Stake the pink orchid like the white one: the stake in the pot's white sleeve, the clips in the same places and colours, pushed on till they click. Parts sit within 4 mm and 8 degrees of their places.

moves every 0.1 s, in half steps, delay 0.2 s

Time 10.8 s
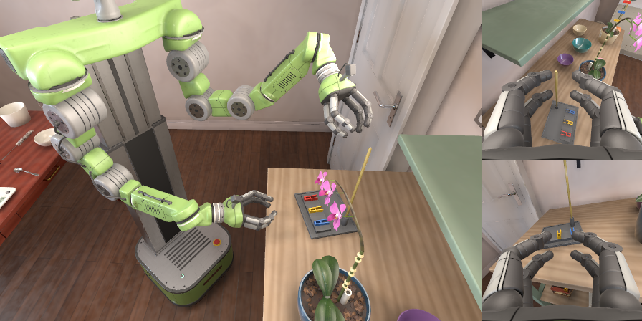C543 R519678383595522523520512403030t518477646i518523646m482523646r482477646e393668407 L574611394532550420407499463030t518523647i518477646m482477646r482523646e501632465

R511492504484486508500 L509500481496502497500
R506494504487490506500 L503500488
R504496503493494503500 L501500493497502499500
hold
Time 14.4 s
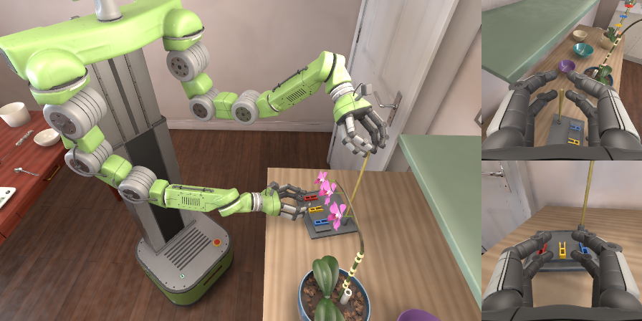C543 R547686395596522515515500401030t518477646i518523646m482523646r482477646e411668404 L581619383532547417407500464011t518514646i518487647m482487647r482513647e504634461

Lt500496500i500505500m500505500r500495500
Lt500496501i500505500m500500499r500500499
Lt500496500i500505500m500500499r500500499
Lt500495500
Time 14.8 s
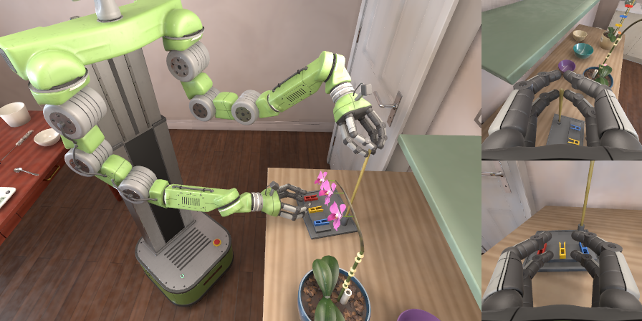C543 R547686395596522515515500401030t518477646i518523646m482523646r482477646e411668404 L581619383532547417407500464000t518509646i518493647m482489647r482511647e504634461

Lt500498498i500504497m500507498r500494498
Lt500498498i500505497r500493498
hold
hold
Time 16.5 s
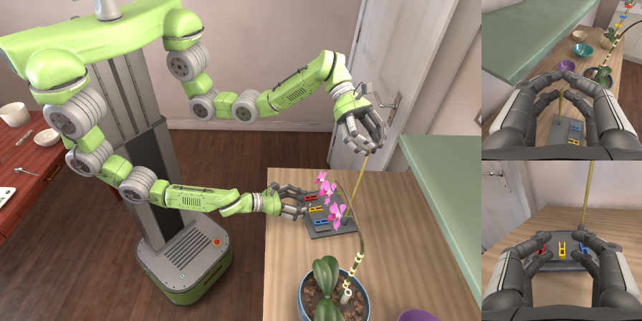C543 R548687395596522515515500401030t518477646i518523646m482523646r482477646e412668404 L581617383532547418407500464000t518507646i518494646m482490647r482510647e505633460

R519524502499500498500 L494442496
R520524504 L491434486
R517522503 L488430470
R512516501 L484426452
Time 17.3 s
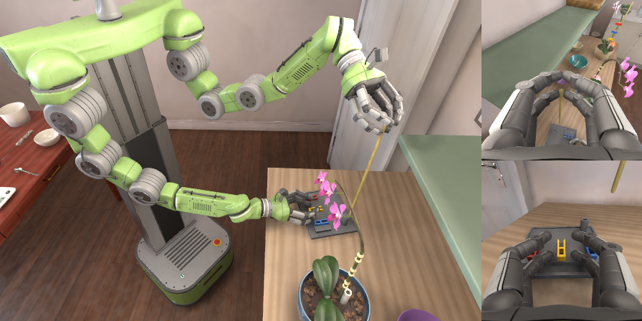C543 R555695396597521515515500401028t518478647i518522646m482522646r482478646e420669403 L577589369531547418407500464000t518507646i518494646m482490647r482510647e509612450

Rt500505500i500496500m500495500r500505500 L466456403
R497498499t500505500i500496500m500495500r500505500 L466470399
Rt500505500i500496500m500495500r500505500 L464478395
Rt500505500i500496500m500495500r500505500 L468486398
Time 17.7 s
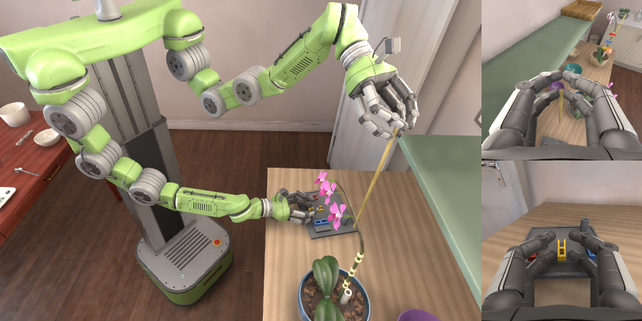C543 R555695396597521514515500401016t518486647i518517646m482516647r482484647e420669403 L571579348532547418407500464000t518507646i518494646m482490647r482510647e507600438

Rt500505500i500496500m500498500r500502500 L471492405e488472446
Rt500505500i500496500m500500499r500500499 L476498416
Rt500505500i500496500m500500499r500500499 L481502427
Rt500504500i500496500 L486506438
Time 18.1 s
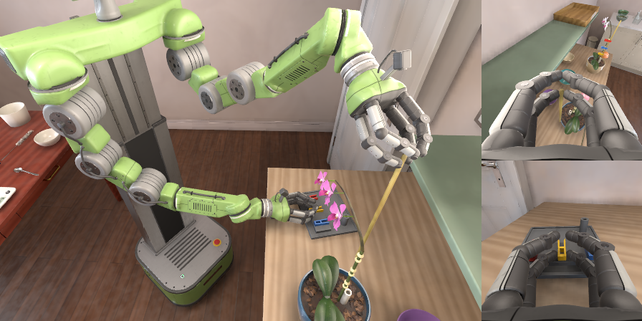C543 R555695396597521514515500401005t518492647i518513646m482514647r482486647e420669403 L566577328532547418407500464000t518507646i518494646m482490647r482510647e504593427

Ri500496500 L489506448
Ri500496500 L490506460
Ri500495500 L494504474
Ri500495500 L496502486
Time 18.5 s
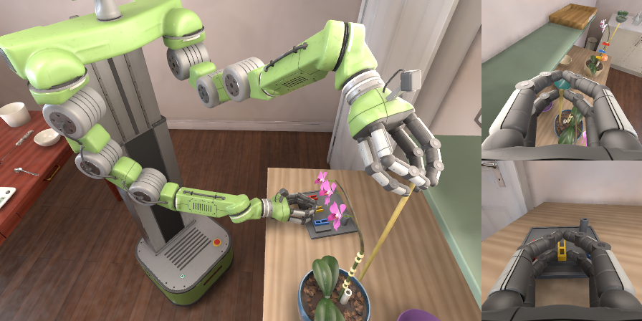C543 R555695396597521515515500401000t518495647i518509647m482515647r482485647e420669403 L563579316532547418407500464000t518507646i518494646m482490647r482510647e502587421

Rt500504498i500495497m500495498r500505498
Ri500496497
Rt500505498i500496497m500495498r500506498
Rm500495499r500505499
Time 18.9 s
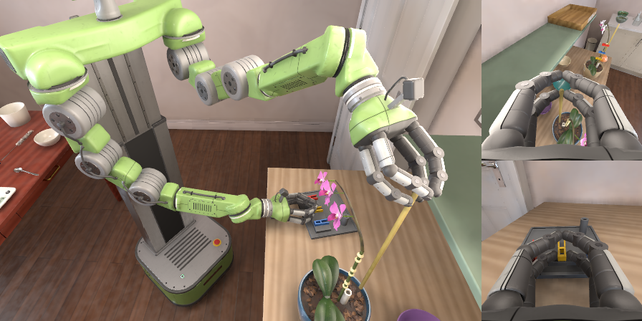C543 R555695396597521515515500401000t518495647i518508646m482514646r482486646e420669403 L563579314532547418407500463000t518507646i518494646m482490647r482510647e502586420

hold
hold
hold
Ri500495498
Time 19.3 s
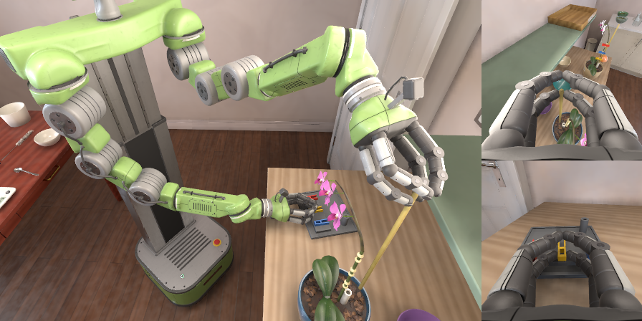C543 R555695396597521515515500401000t518496646i518508646m482513646r482486647e420669403 L563579314532547418407500463000t518507646i518494646m482490647r482510647e502586420

Rt500503498 L497500504
hold
hold
Rt500503499i500496498
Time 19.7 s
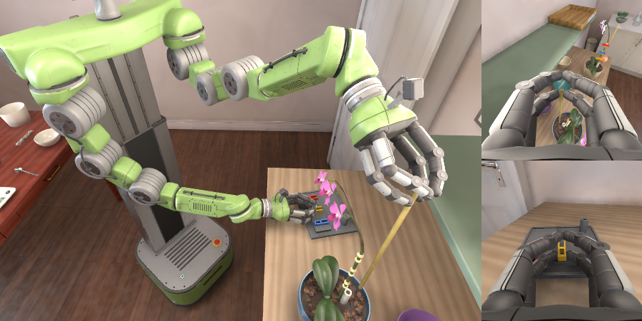C543 R555695396597521515515500401000t518496646i518508646m482513646r482486647e420669403 L563579314532547418407500463000t518507646i518494646m482490647r482510647e502586420

hold
Lt500498499i500503498
hold
R498492501 L495500504
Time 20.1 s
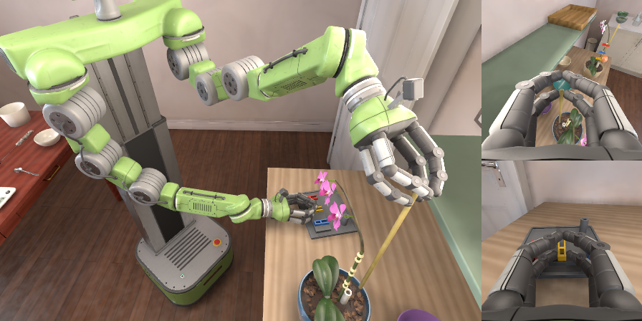C543 R555695396597521515515500401000t518496646i518509646m482513646r482486647e420669403 L563579314532547418407500463000t518507646i518494646m482490647r482510647e502586420

R498482501 L495500503
R496466495t500502498 L490502502i500504499
R490450489500504500500 L487502501
R478436473500508500500 L486506502
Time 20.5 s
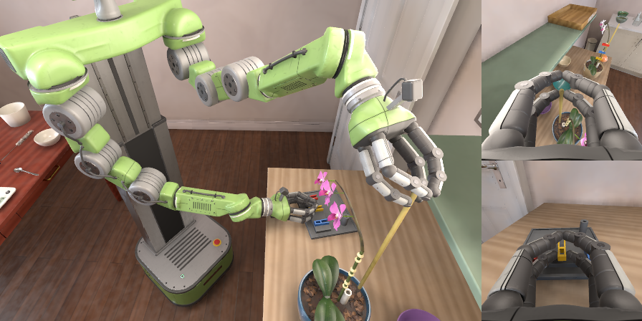C543 R555691395597521515515500401000t518496646i518509646m482513646r482486647e419668403 L563580314532547418407500463000t518507646i518494646m482490647r482510647e501587420

R466424456500512500500t500502499 L486506502
R456418439500516500500 L486504502
R450416426500518500500 L485504500
R448418418500518500500 L486504502
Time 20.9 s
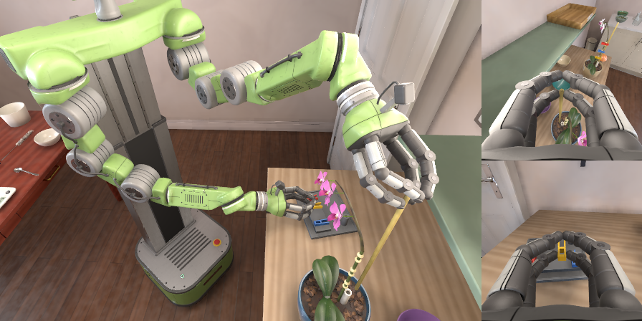C543 R548676386597522506506500400000t518495646i518508646m482513646r482486647e413663403 L561581314532547418407500463000t518507646i518494646m482490647r482510647e500590420

R450422411500518500500 L487508501501500502500
R452434403500514500500 L492504502
R457448394500510500500 L495504503
R465464386500506500500
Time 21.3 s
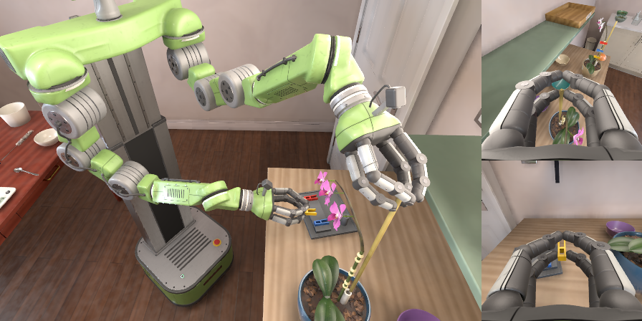C543 R538660367597522495495500400000t518495646i518508646m482513646r482486647e407659401 L558582314532547418407499463000t518507646i518494646m482490647r482510647e499591420

R471474381
R479482384
R485486392
R494492408
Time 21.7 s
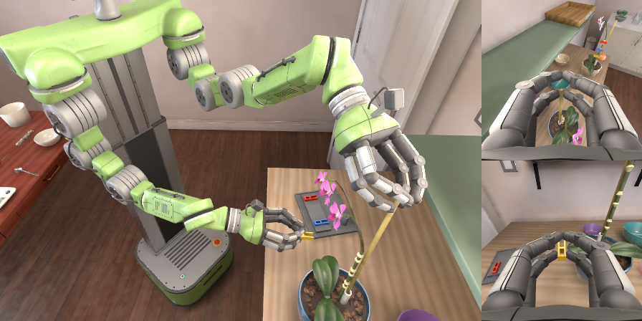C543 R532654341597522493492500400000t518495646i518508646m482513646r482486647e411657393 L558583314532547418407499463000t518507646i518494646m482490647r482510647e499592420

R504494419
R511498433
R510500445
R507500464
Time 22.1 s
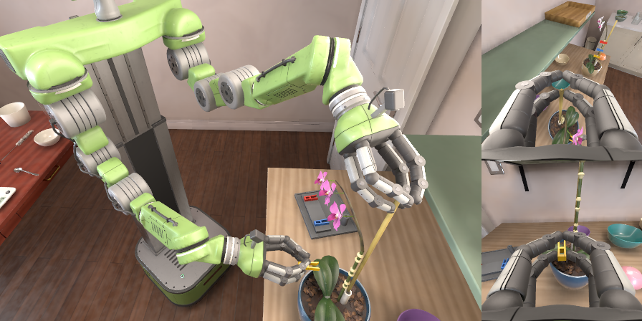C543 R532653323597522493493500400000t518495646i518508646m482513646r482486647e417653381 L558583314532547418407499463000t518507646i518494646m482490647r482510647e499592420

R504498480
R501498493
hold
hold
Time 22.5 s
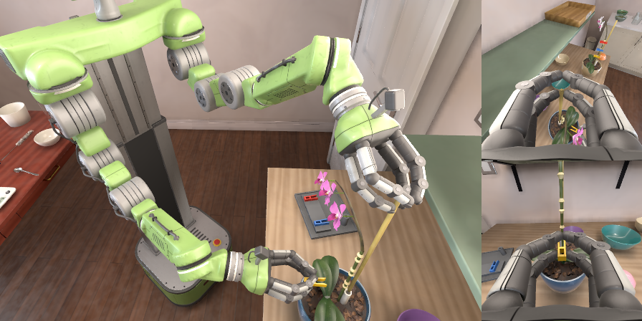C543 R533654317597522492492500400000t518495646i518508646m482513646r482486647e419652377 L558583314532547418407499463000t518507646i518494646m482490647r482510647e499592420

R499498503
hold
hold
hold
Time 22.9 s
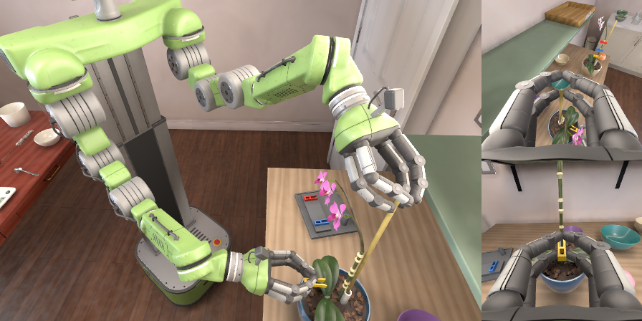C543 R533654317597522492492500400000t518495646i518508646m482513646r482486647e419652377 L558583314532547418407499463000t518507646i518494646m482490647r482510647e499592420

R500498504
hold
hold
hold
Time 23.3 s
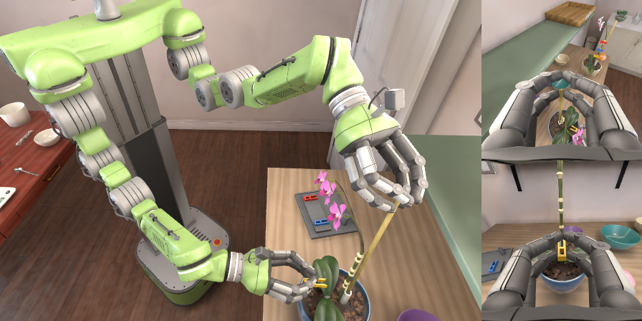C543 R534654317597522492492500400000t518495646i518508646m482513646r482486647e419652378 L558583314532547418407499463000t518507646i518494646m482490647r482510647e499592420

hold
hold
L499498503
hold
L498500501
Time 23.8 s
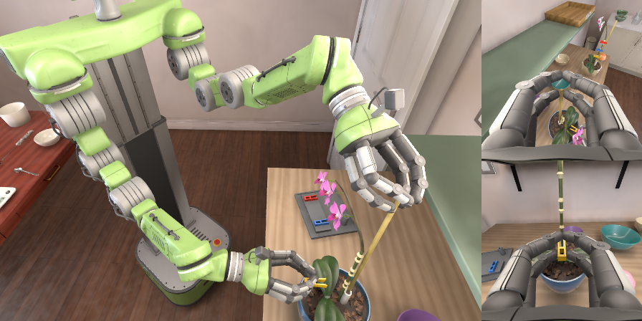C543 R534654317597522492492500400000t518495646i518508646m482513646r482486647e419652378 L558583314532547418407499463000t518507646i518494646m482490647r482510647e499592420

L496504502
L497506504
L499510503
L500514504
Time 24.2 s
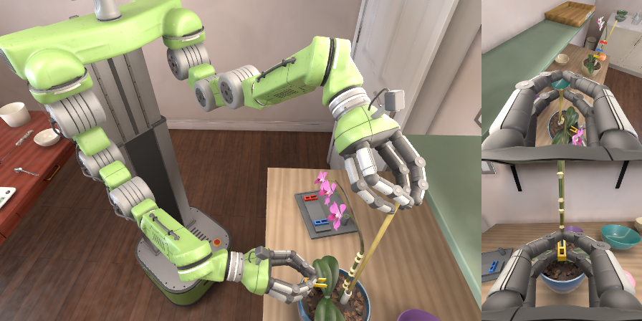C543 R534654317597522492492500400000t518495646i518508646m482513646r482486647e419652378 L558584313532547418407499463000t518507646i518494646m482490647r482510647e499592420

L498522505
L497532508
L497538508
L497536508
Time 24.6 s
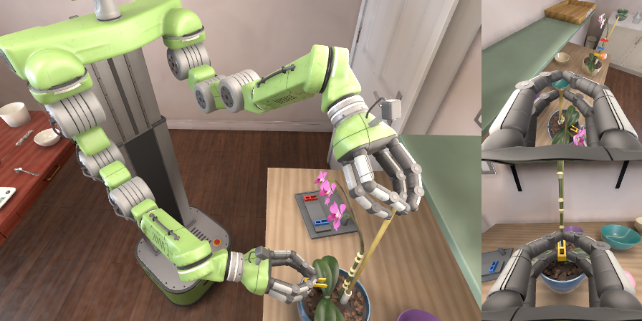C543 R534654317597522492492500400000t518495646i518508646m482513646r482486647e419652377 L558588314532547418407499463000t518507646i518494646m482490647r482510647e499597420

L496530506
L494520505
L494510505
L495502504
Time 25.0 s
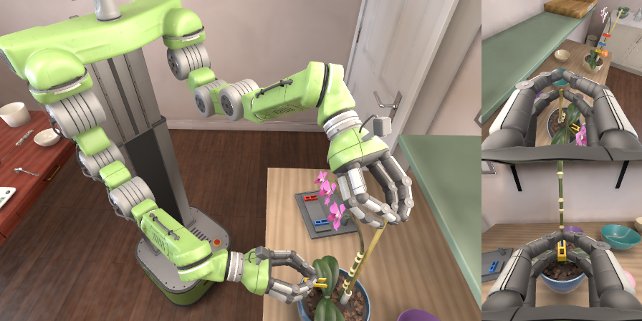C543 R534654317597522492492500400000t518495646i518508646m482513646r482486647e419652377 L557595314532547418407499463000t518507646i518494646m482490647r482510647e498603421

hold
hold
R504498503
R512498501499502498500
R522498501
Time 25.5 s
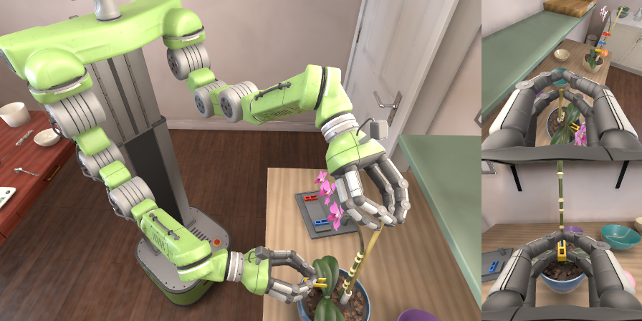C543 R534654317597522492492500400000t518495646i518508646m482513646r482486647e420652377 L557596314532547418407499463000t518507646i518494646m482490647r482510647e498604421

R529498500
R535498499
R539498499499502498500
R538498500
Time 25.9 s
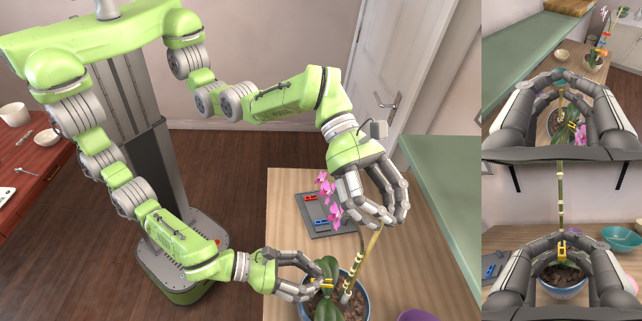C543 R539654317597521491491500400000t518495646i518508646m482513646r482486647e424650376 L557596314532547418407499463000t518507646i518494646m482490647r482510647e498604421

R533498500
R527496501
R521498501
R512498503
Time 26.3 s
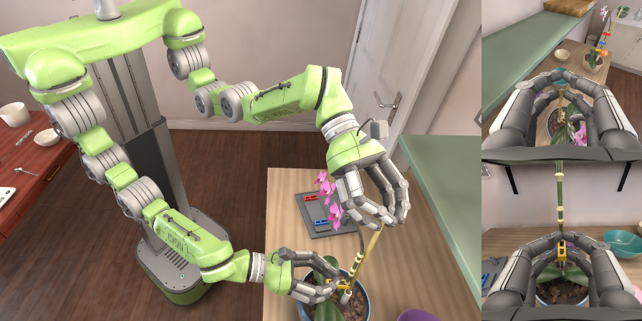C543 R547654316597521491491500400000t518495646i518508646m482513646r482486647e429647373 L557596314532547418407499463000t518507646i518494646m482490647r482510647e498604421

R507498501
hold
hold
hold
